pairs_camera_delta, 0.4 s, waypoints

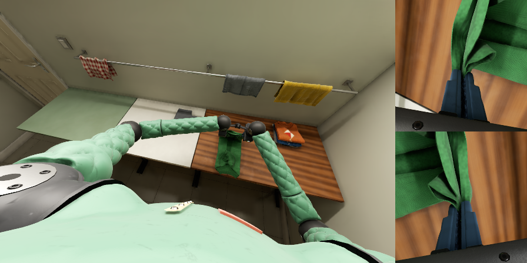R 322 27 923, 0 19 98, 21 -96 19, 3. L 186 0 943, 20 23 95, -21 96 -19, 3. Base. Camera 896, 0 -59 -81

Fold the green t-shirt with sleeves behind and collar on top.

R: position x=-18 y=+62 z=-52 rotation rx=+5.4 ry=+1.1 rz=-0.9 grip=-3 | L: position x=-19 y=+62 z=-52 rotation rx=+5.9 ry=+0.9 rz=-0.7 grip=-3 | base forward=+0 left=+0 turn_left=+0.0
